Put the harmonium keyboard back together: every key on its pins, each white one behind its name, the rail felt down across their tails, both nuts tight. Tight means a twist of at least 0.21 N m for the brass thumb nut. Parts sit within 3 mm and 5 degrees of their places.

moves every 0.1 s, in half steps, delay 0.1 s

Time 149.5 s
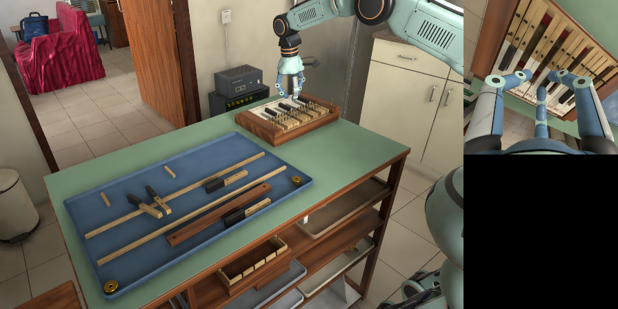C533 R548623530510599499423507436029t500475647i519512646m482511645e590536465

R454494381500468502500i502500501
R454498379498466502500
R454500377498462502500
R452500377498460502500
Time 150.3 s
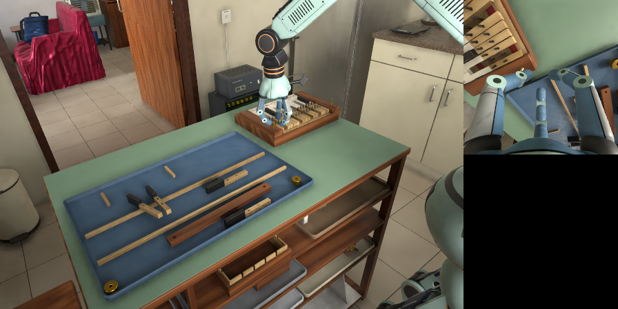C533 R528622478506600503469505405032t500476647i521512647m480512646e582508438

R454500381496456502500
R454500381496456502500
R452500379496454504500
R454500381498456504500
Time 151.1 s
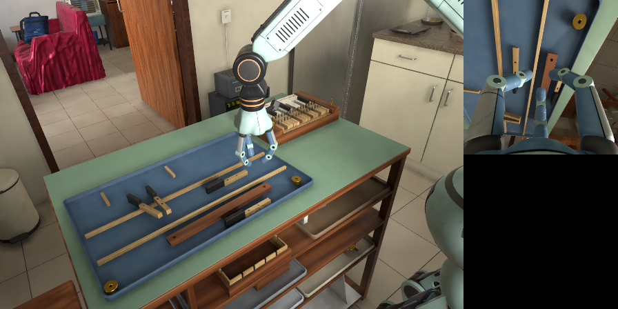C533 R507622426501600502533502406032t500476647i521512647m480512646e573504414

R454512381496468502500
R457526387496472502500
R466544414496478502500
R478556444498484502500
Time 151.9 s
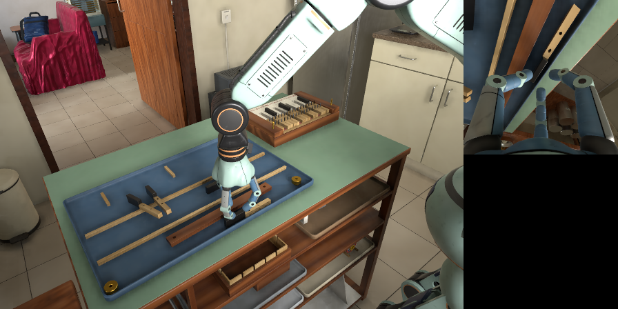C533 R495635396500600500560500420032t500476647i521512647m480512646e561515398

hold
hold
R498506504
R496512504502500500500
R496520502
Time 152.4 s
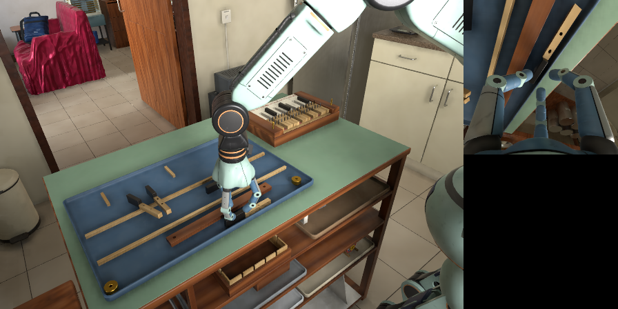C533 R495636396500600500560500420032t500476647i521512647m480512646e560516399

R498524500
R500520500
R500514500
hold
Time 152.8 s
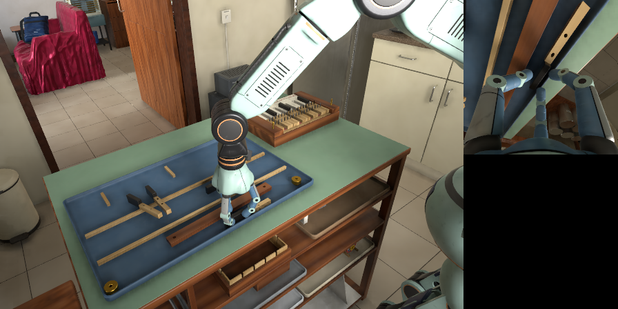C533 R495640396500600500560500420032t500476647i521512647m480512646e559519398

R500502500
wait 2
Rt500506500i495497500m503498501
hold
Rt500506499m504497500
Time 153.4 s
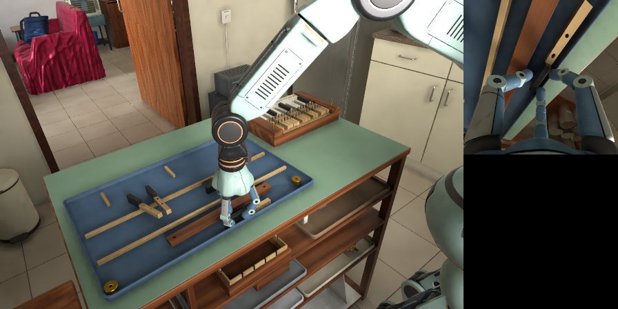C533 R494641396500600500560500420031t500477647i520512647m480512646e558519398

Rt500506500i495497500m505497500
Rt500505500i495497500m505497500
Rt500505500i495497500m505497500
Rt500499499i494496499m501499499
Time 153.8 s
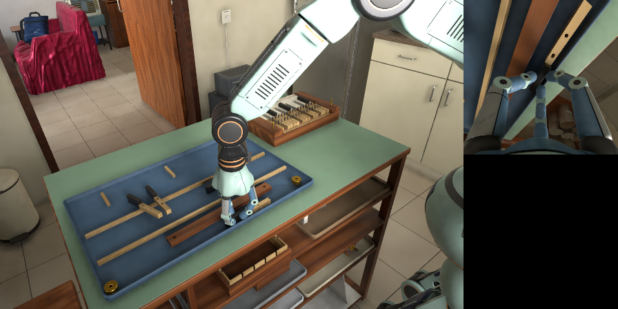C533 R494641396500600500560500420018t500484647i515509647m485509647e558519398

Rt500499499i494495499
Ri494495499
Rt500506498i497497498m504497498
Rt500510497i495496496m509495497
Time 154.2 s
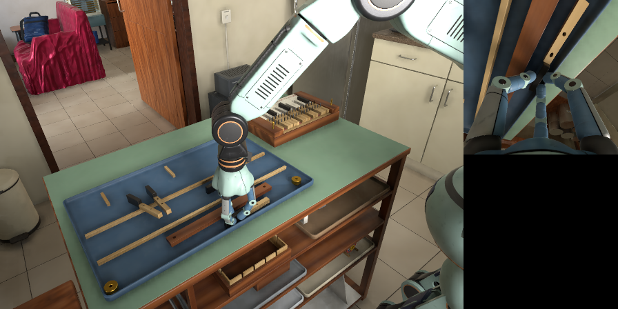C533 R495641396500600500560500420015t500482647i509507648m486508646e558519398

Rt500513495i492494494m512493495
R500492500i492492494m509493495
R500476500i494491495m504493497
R502452506500502500500t500510495i496491495m502493497
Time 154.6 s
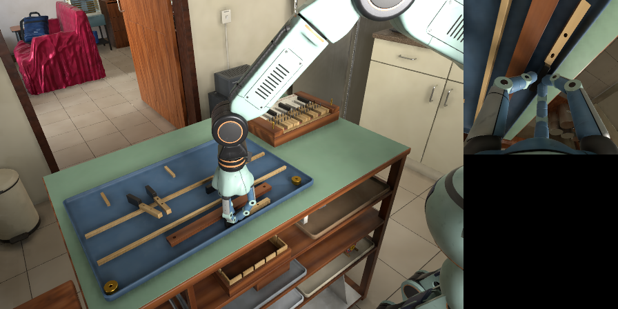C533 R494640396500600500560500420008t500484647i506507646m493507645e559519398

R505430514500504500500i496491496m502492498
R514420537500510500500
R525424570500520500500
R536444597500528500500i498491497m501493497
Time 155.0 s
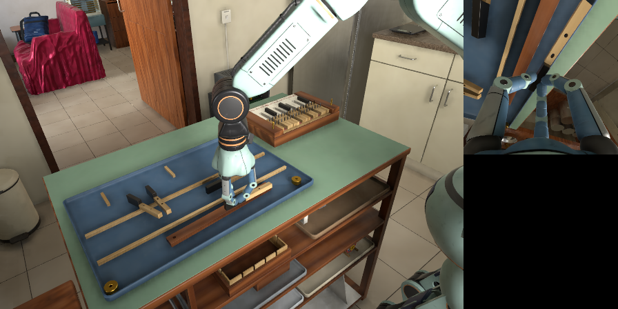C533 R496627400499600500557501418007t500484647i506506645m493506645e564510400

R541470613502530498500
R542490617502534498500
R544498621502538498500
R544500621502540500500i499491497m500492498
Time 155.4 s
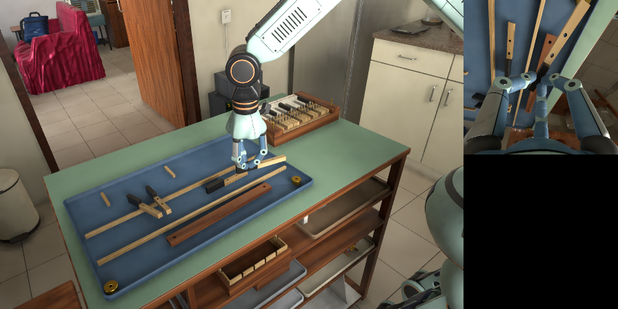C533 R504619423500600501537501407007t500483647i507506645m492506644e572503411

R544500619502542500500
R542500619504544498500
R542500617504546498500
R542500619502546498500
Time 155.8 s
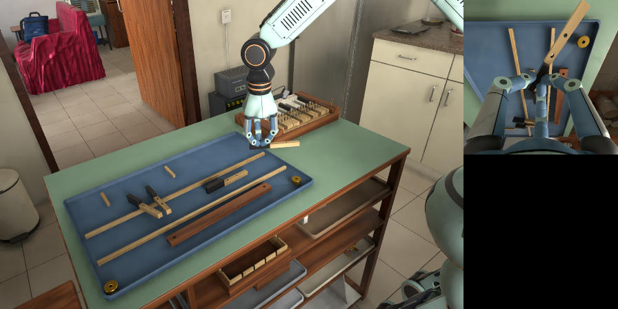C533 R514619449500600502506502400008t500483647i507505645m492506644e578503423

R544500621502546498500i493494495m506495496
R544500621504546498500
R544500619504546498500
R542500617502546498500
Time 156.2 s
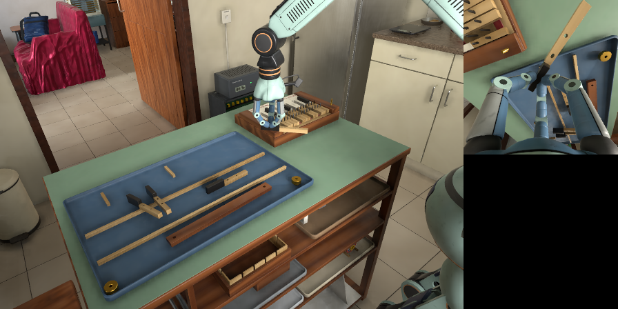C533 R524619475502600503471503404007t500483647i506506645m493506644e582506434

R542500619502544498500
R542500619502542498500
R544500621504540498500
R544502619504536498500
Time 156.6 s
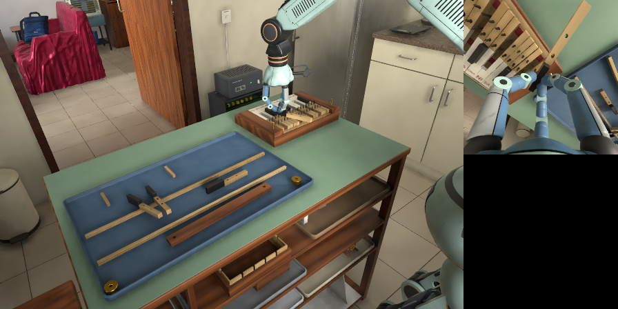C533 R534619501504600502441504419007t500483647i506506645m493506644e585513447

R544502619502534500500
R539504611502528500500
R536508597502522498500
R526516568502516498500
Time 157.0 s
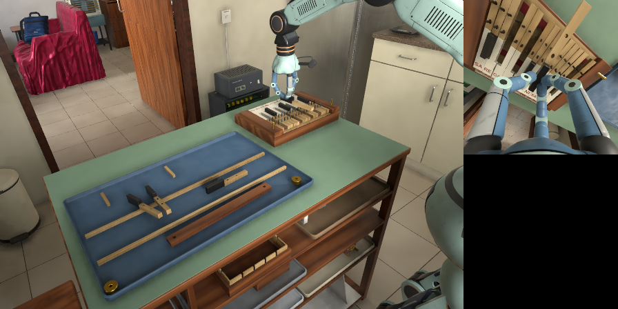C533 R543619526505600502423505436007t500483647i506506645m493506644e589527460

R514522537502510500500
R503520514
R500510504500502500500
hold
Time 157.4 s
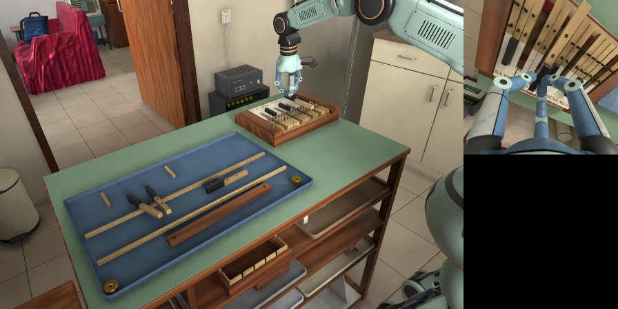C533 R547623536506600502418506443007t500483647i506506645m493506644e590537465

R500500500502500500500
hold
hold
hold
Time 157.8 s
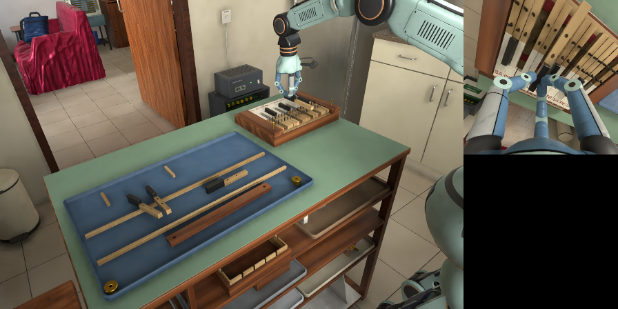C533 R547623536506600503418507443007t500483647i506506645m493506644e590537465

R498508500502498494500
R498514498505496490500
R498518498
R498518498
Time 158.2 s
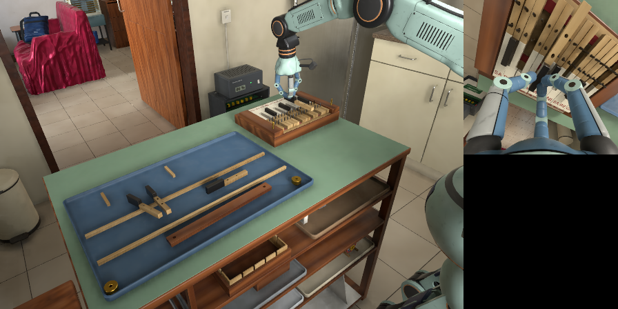C533 R547625536510599504419510442007t500483647i506506645m493506644e588538465

R500520500
R500518500
R500516500
R500514500
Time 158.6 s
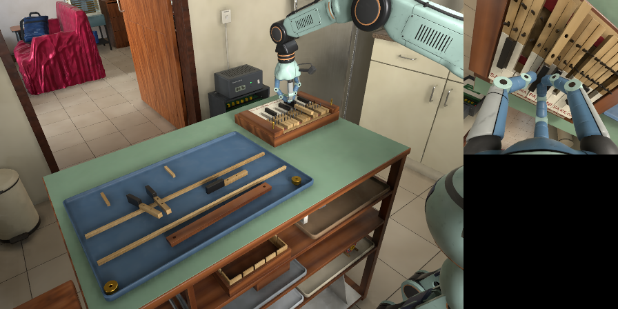C533 R547629536510599505419511442007t500483647i506506645m493506644e588540465

R500508500
hold
hold
Rt500508497i495495497m504496498
R500498500t500503499i498498499m501499499
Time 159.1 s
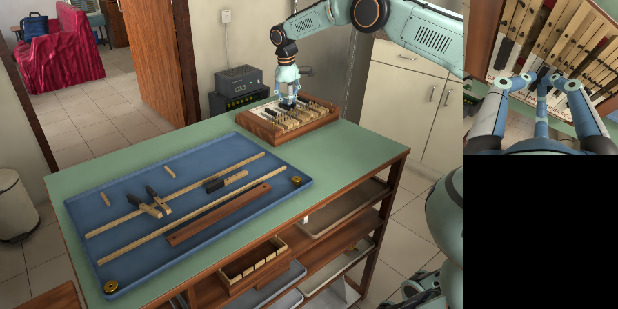C533 R547631536510599505419511442007t500483647i506506645m493506644e588541465

R500496500t500499500i501501500m499501500
R500492500t500497500i503501500m497501500
R498480498t500495500i505502500m495502500
R495468492500496500500t500492499i513506500m489505501
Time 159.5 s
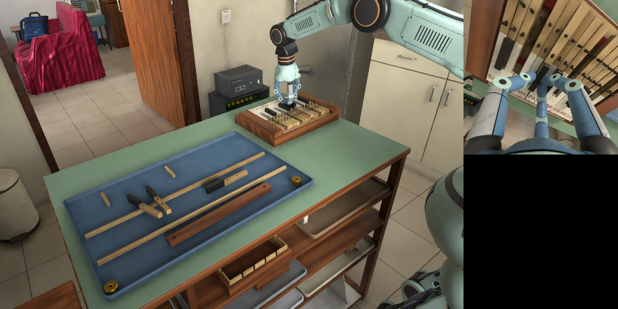C533 R547630536510599505419511442011t500481647i507508645m492507644e588540465

R478464465500488500500t500495499i512505501m490504502
R460466433500480500500t500498499i509503501
R446476408500472502500t500501500m496501501
R437488394498464502500i502500501
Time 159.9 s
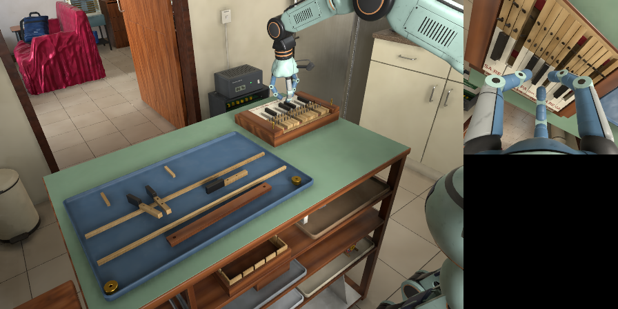C533 R542623528510599506424511436030t500475646i519512646m482511646e586531460

R435496392496460502500
R433498389496454502500
R433500389496450502500
R433500389496448502500
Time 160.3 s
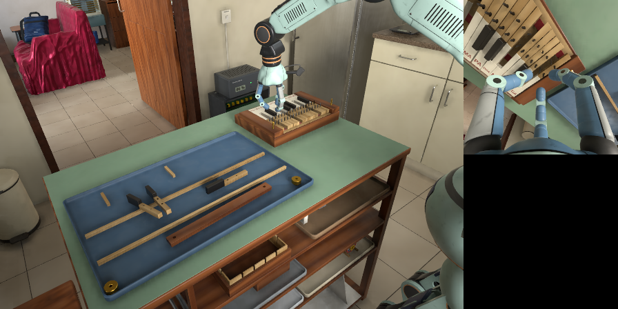C533 R528621505506600507447509416031t500476647i520512647m480512646e581520448

R435498392496448504500
R435500392496446504500
R435500392494446502500
R435500392494446500500
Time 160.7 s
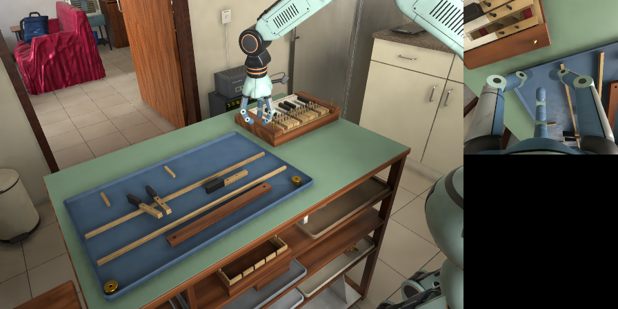C533 R513621481502600506484507402031t500476647i521512647m480512646e575515437

R433500389496446500500
R433500391496450502500
R433500389494452502500
R435502392494454500500
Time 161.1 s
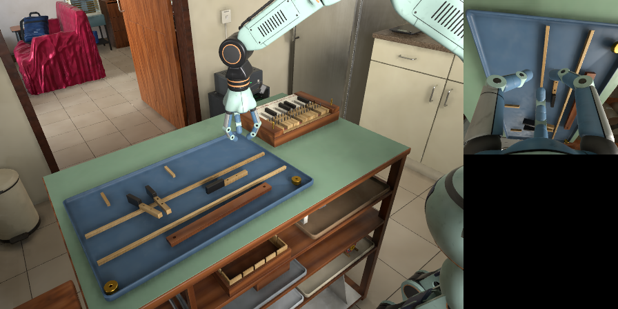C533 R498621457500600504523504403031t500476647i521512647m480512646e568516426

R433514391496458500500
R438528402498464500500
R455544427498472500500
R473554454498480500500
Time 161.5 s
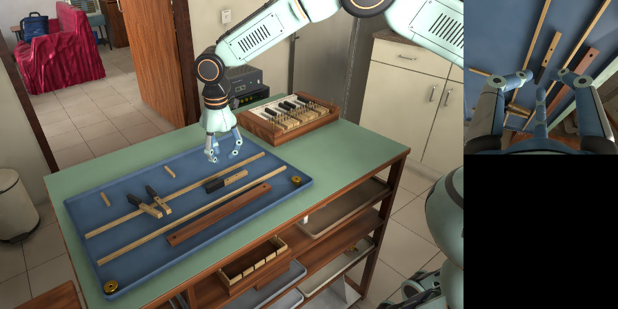C533 R484624434500600501553501415031t500476647i521512647m480512646e560523416

R489548479498490502500
R496536494498494502500
R500518502
R500506502
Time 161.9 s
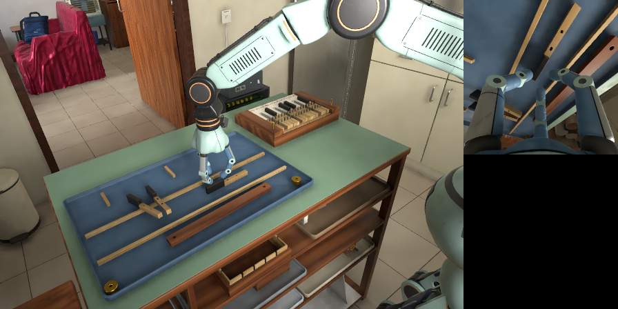C533 R480633428500600500561500421031t500476647i521512647m480512646e555530414

hold
hold
R502510502500502500500
R504522502
R504528502
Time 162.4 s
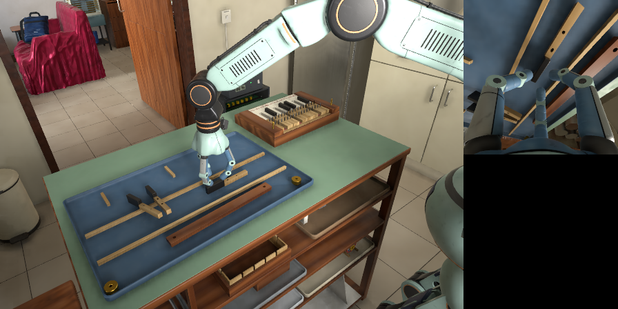C533 R480636428500600500561500421031t500476647i521512647m480512646e555531414

R500526502
R500520500
R500514500
hold
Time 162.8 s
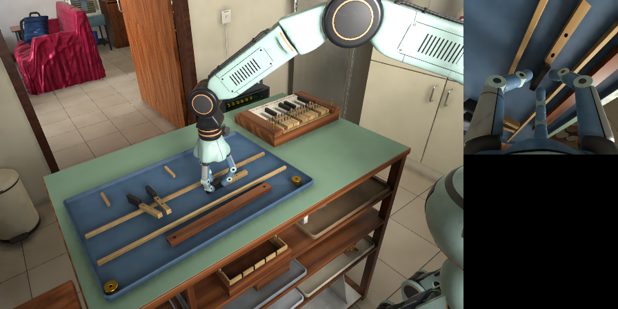C533 R481641429500600500561500421031t500476647i521512647m480512646e554534414

hold
hold
Rt500505500i496497500m503498501
hold
Rt500505500i496497500m504498500
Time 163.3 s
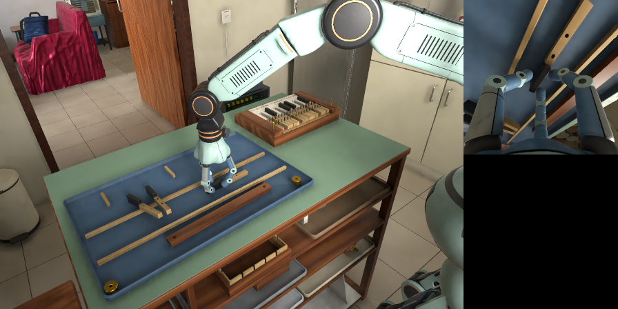C533 R481642429500600500561500421030t500477647i520512647m480512646e554534414

Rt500505500i495497500m505497500
Rt500505500i495498500m505497500
Rt500505500i495498500m505497500
Rt500500499i500500499m505497500
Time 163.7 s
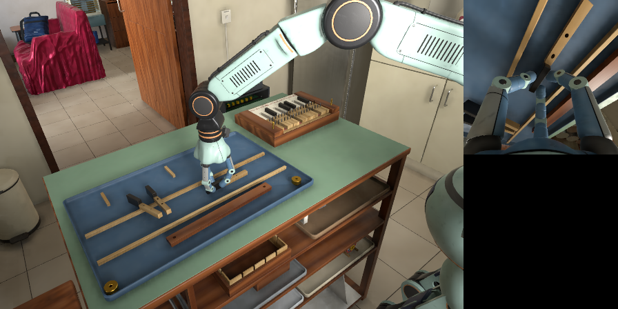C533 R481642429500600500561500421018t500483647i515509647m485509647e554534414

Rt500499499m506496499
Rm506496499
Rt500506498i496497498m504497497
Rt500512495i488493495m508494494
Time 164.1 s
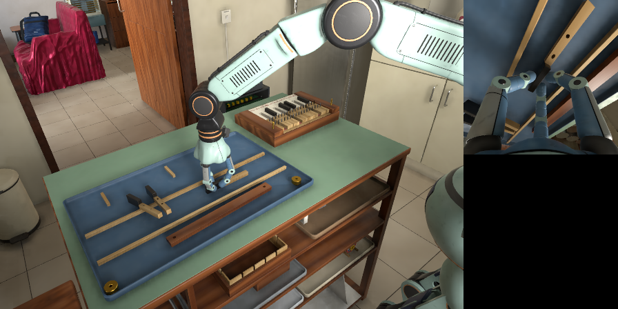C533 R481642429500600500561500421015t500482647i514509646m490507647e554534414

Rt500517493i483490491m513491491
R500492500t500516492i486490491m513489490
R500476500t500516492i492490494m510488492
R502452504500502500500t500515492i493490494m509488492
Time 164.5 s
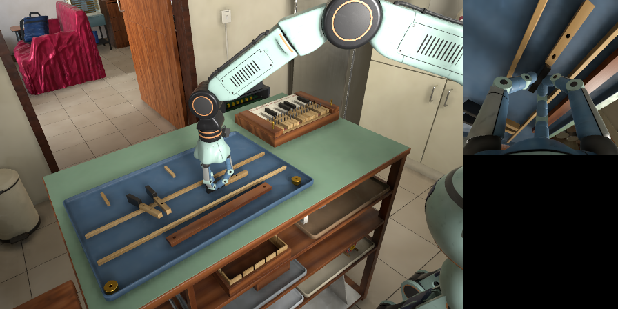C533 R481641429500600500561500421007t500485646i506507644m494507645e554534414

R507428511500504498500t500514493i493489495
R522418532500510498500m508487493
R540422561502520500500
R557440586502530500500i494489494m508487493
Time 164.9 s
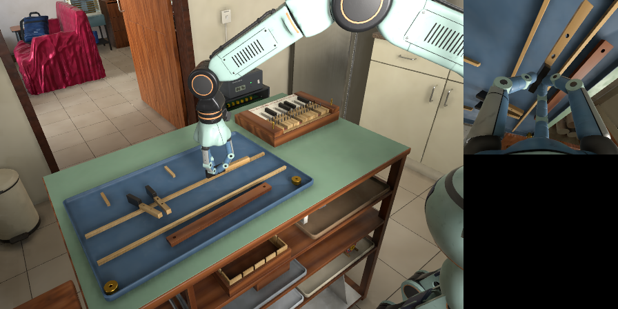C533 R483628432500600500558500418007t500484646i506507644m494506645e558525415

R566466601500536500500
R567488607500540498500
R569498609502544498500t500516492i495489494m507487493
R571498609504546498500
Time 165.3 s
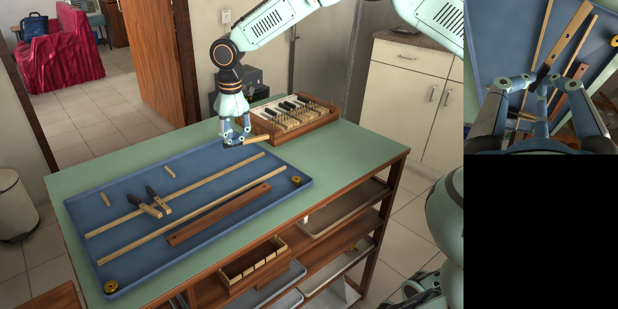C533 R496619452500600501535501406006t500484647i506506644m494506645e568515424

R571500607502548498500
R569500607502550498500i496488495m505487494
R569500607504552498500
R569500607504552498500
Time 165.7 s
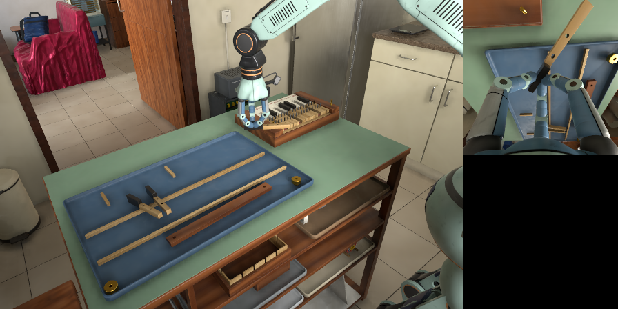C533 R512619476501600502499502400006t500484647i507506644m494506645e576513435

R571500609502552498500
R571500609502552498500t500517491i497488495m504486494
R569500609502550498500
R569502607502548498500
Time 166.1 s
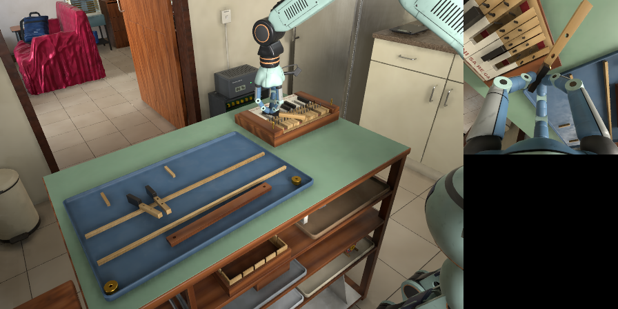C533 R527619499503600503461504408006t500484647i507506644m494505645e582515446

R567500605502544498500i498487495m504487494
R569500607502542496500
R569502609502538496500
R564508600502532498500t500516492i489492492m513491491
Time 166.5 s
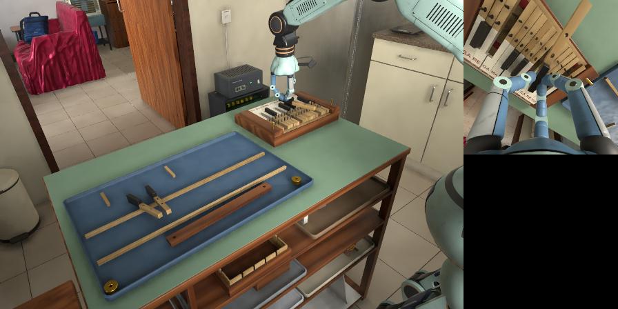C533 R543619522505600502432505427006t500483647i507505644m494505645e589523458

R557512586502526500500
R540518561502518500500
R520524531502510498500
R505520510502504498500
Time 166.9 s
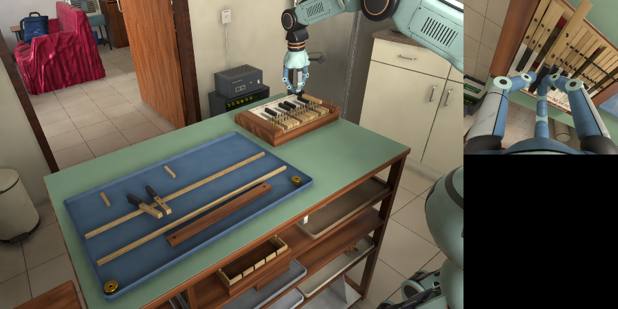C533 R555622540506600501419506442006t500484647i506506644m495506645e594536468

R502510500500502500500
R500502500
R500500500
hold
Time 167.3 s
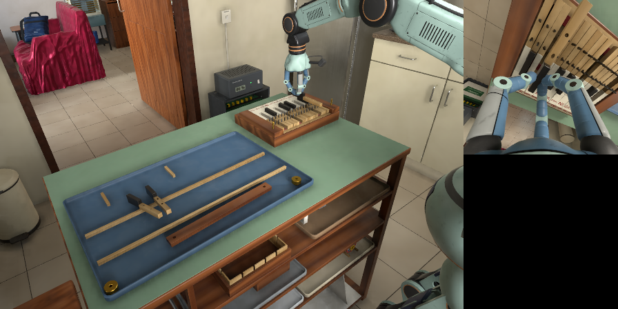C533 R556624542507600501418506443006t500484647i506506644m495506645e594539469

R498502500502500500500
R498510502
R498516502
R498520502
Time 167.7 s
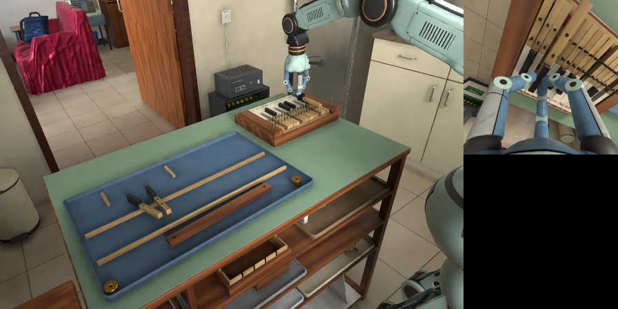C533 R555625542507600502418507444006t500484647i506506644m495506645e594539469

R500520500
R500518500
R500516500
R500516500
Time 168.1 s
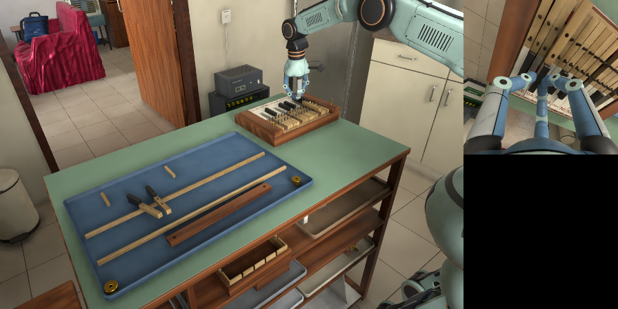C533 R555629542507600502418507444006t500484647i506506644m495506645e593541469

R500512500
R500506500
hold
hold
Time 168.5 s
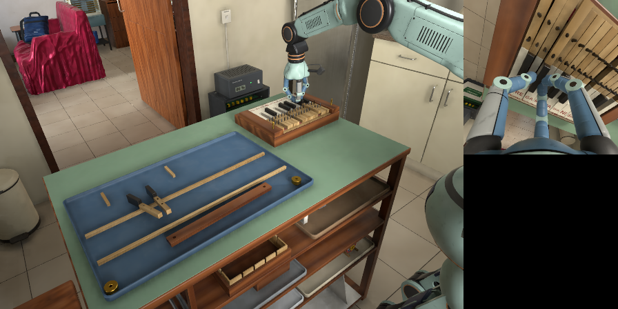C533 R555632542507600502418507444006t500484647i506506644m495506645e593542470

Rt500513494i492493494m509492493
R500498500t500505496i501498498m500497497
R500496500t500496499i511504502m489503501
R500492500t500492500i514506503m485506502
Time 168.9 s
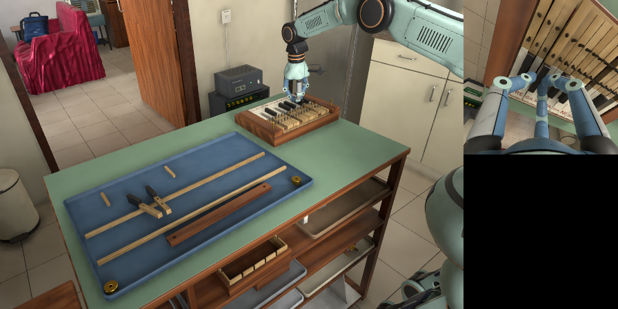C533 R555632542507600502418507444007t500484647i507506644m494506644e593542470

R500480500t500492501i515506504m484506503
R496466496500498500500t500495501i508504502
R478456474t500499500i503501500m497501500
R455456449500496500500
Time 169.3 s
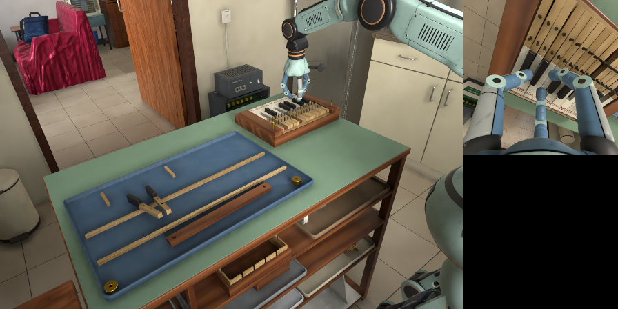C533 R555627542506600502418507443033t500476647i521512647m479512647e593540469

R435464424500494502500m501500500
R424480409500494502500
R420494405500494502500
R418500402498492502500
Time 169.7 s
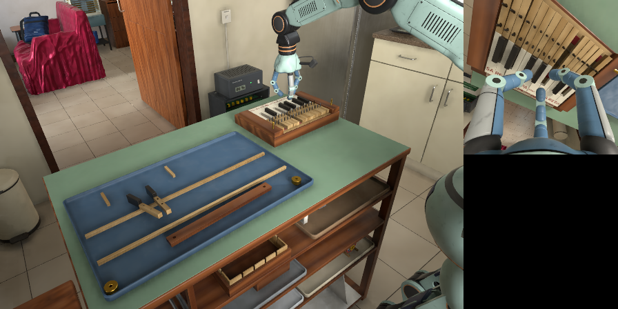C533 R542620527505600503420506440033t500476646i521512646m479512646e588528460

R416500402498492502500
R416500404498492502500
R418500404498492504500
R420500405498492504500
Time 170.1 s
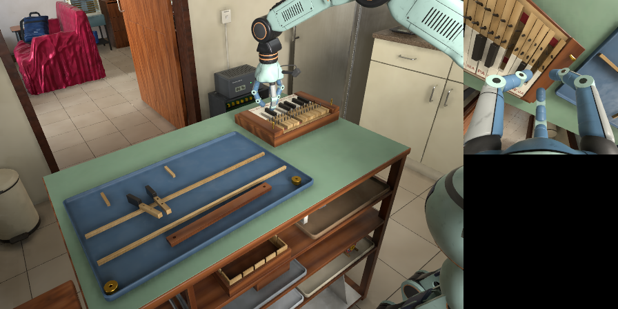C533 R524620506504600503424505436033t500476646i521512646m479512647e580523450

R420500405500490504500
R418500404500490502500
R418500404498492502500
R420502405498492504500
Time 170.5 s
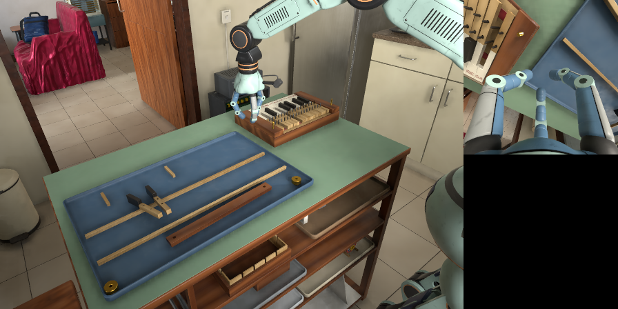C533 R506620485502600503428503431033t500476646i521512646m479512647e572523440

R418500402498492504500
R420500405498494502500
R422502409498494502500
R429500419
